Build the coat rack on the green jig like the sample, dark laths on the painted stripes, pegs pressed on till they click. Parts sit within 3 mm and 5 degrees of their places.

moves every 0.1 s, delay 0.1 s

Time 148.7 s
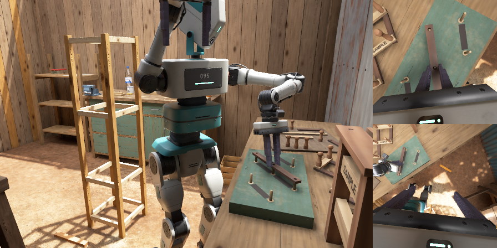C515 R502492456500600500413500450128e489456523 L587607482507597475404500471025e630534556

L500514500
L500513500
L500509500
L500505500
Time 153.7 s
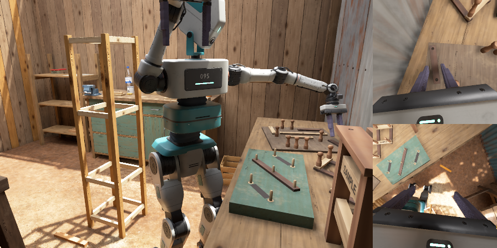C515 R502492456500600500413500450128e489457523 L709613584504591458400500491040e635531621

L500517492
L500508496
hold
hold
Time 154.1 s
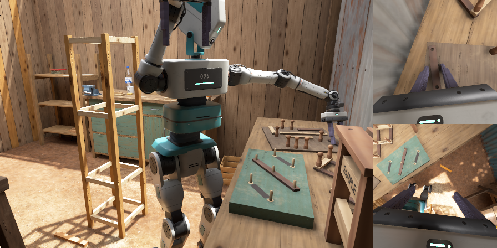C515 R502492456500600500413500450128e489457523 L710621580504591458400500491040e636535616

L500500500500500500460
hold
hold
hold
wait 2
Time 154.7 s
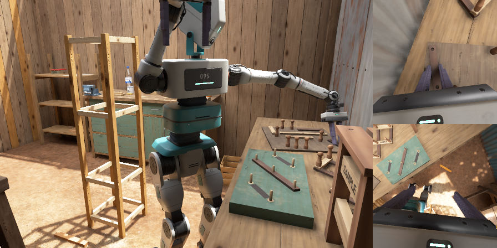C515 R502492456500600500413500450128e489457523 L710621580504591458400500491025e636535616

hold
hold
L500486500
L500470499
L500456499
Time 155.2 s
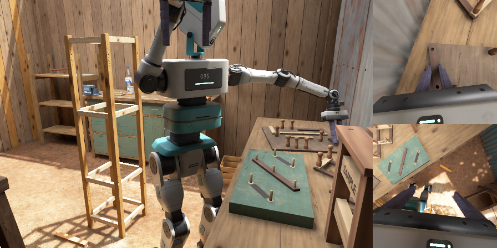C515 R502492456500600500413500450128e489457523 L710617580504591458400500491025e636534617

L496452497
L484460487
L471472475499499500500
L462483466
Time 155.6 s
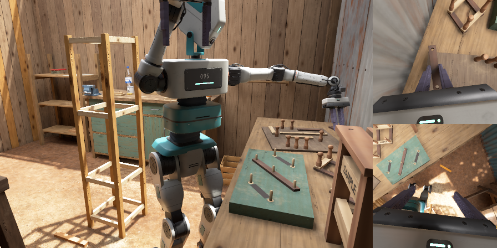C515 R502492456500600500413500450128e489457523 L705599576505591458400501490025e633528627

Re500499500 L456491460500499501500e488502520
L452497457500498501500
L451499456499498501500
L450501457
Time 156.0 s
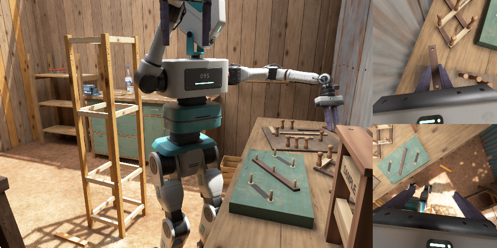C515 R502492456500600500413500450128e489456523 L687595559507591459401501487025e627528637

L451500456499499501500
L451500456500498501500
L451500457500498501500
L451501457500498501500
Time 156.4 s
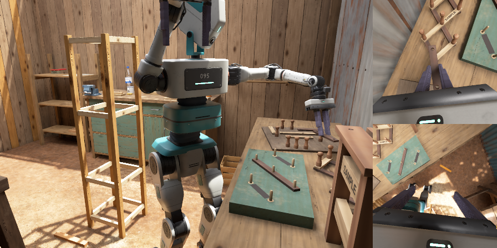C515 R502492456500600500413500450128e489456523 L665595540507591459401501485025e627528636

L452500457499498501500
L452500457499498501500
L452500457
Re500500501 L452500457500498500500e516497456
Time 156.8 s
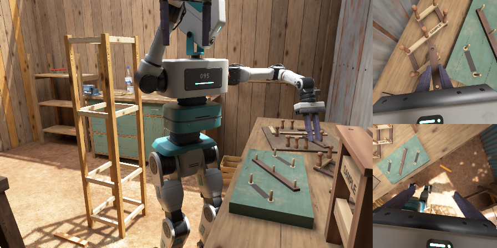C515 R502492456500600500413500450128e489456523 L644595521508591458402500482025e633528626

L452500457500498500500
L453499457500498500500
L452501458500498501500
L452500457499498501500e502497440
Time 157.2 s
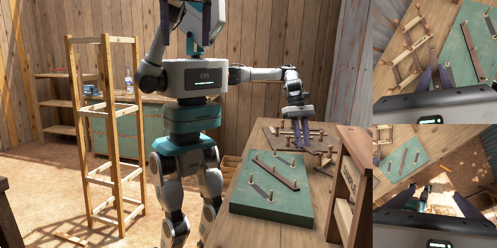C515 R502492456500600500413500450128e489456523 L624595502509591459402501480025e640527604

L452500457499498500500
L452499457500498500500
L452500458500498500500
L452500457499498500500e479500439
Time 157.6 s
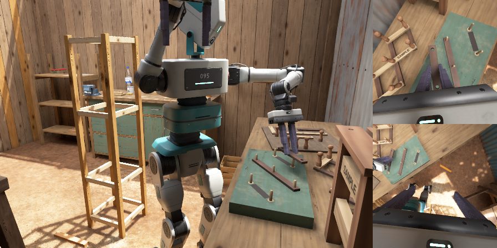C515 R502492456500600500413500450128e489456523 L603595483510591460403501477025e638526576

L452499457499498500500e474499442
L452499457e468500444
L452500458500498500500e463502447
L454501460e462503454
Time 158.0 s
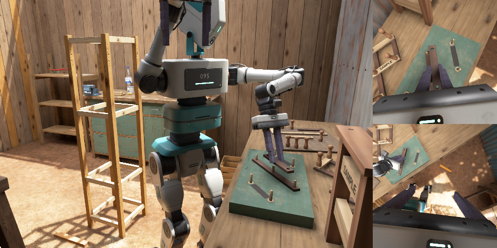C515 R502492456500600500413500450128e489457523 L585596467511591460403501474025e627526549

L459502464499499501500e463503463
L470508474
L483516484499500500500
L493515493499500500500
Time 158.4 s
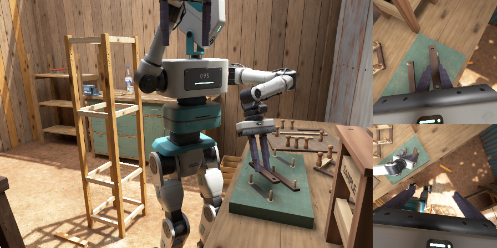C515 R502492456500600500413500450128e489456523 L567598451512591460404500472025e611528532

L498507498
hold
L500500500
hold
L500503500
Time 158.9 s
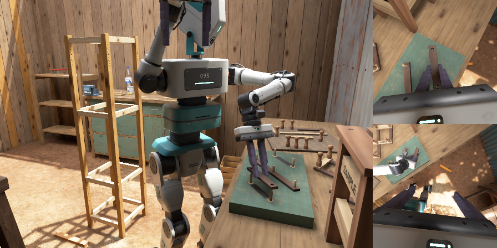C515 R502492456500600500413500450128e489456523 L566601449512591459404500472025e609530531

L500507501
L500509501
L500507500
L500506500
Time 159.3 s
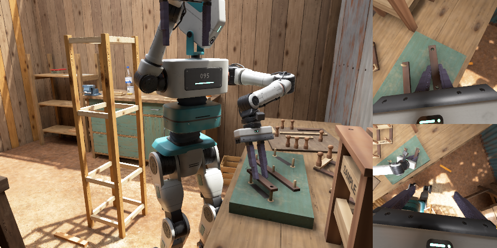C515 R502492456500600500413500450128e489456523 L565603450512591460404500472025e609531531

L500507500
L500510500
L500513500
L500514500
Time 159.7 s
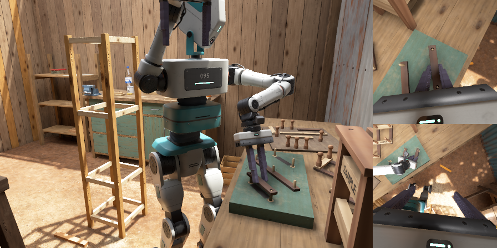C515 R502492456500600500413500450128e489456523 L566607450512591460404500472025e608533531

L500514500
L500511500
L500507500
L500503500
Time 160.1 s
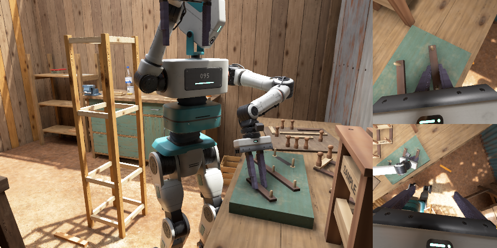C515 R502492456500600500413500450128e489456523 L566613450512591460404500472025e608536531

hold
hold
L500501500500500500515
hold
hold
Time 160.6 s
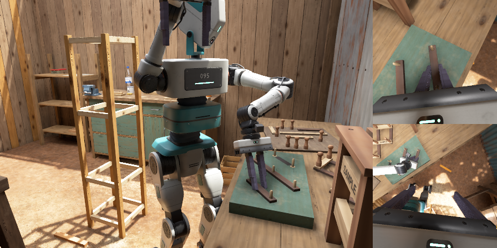C515 R502492456500600500413500450128e489456523 L565613450512591460404500472025e608537531

hold
L500497500
L500485500
L502470502500499500500
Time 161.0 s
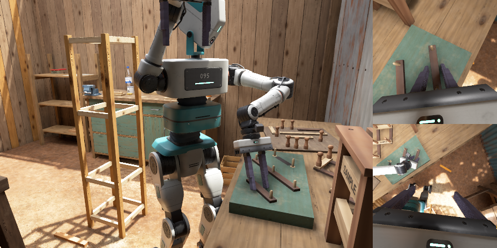C515 R502492456500600500413500450128e489456523 L565612450512591460404500472040e608537531

L510462511500498500500
L521464522501496500500
L533476535501493500500e532483527
L542489544501492501500e537489538
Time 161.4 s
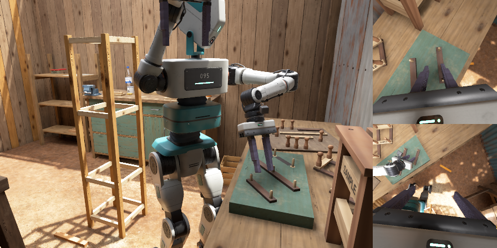C515 R502492456500600500413500450128e489456523 L572597456514591460405500468040e614529535

L546497550502491501500e538494545
L546500551502491501500e534497548
L545500551502491500500e529498549
L545501552503490500500e526499554
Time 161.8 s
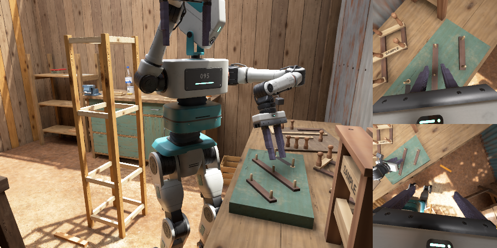C515 R502492456500600500413500450128e489456523 L591595478517591463410499456040e629526554

L544502553503490501500e521499556
L543502553502491501500e517501561
L543500553502491500500e512501564
L542501554502491500500e506502567
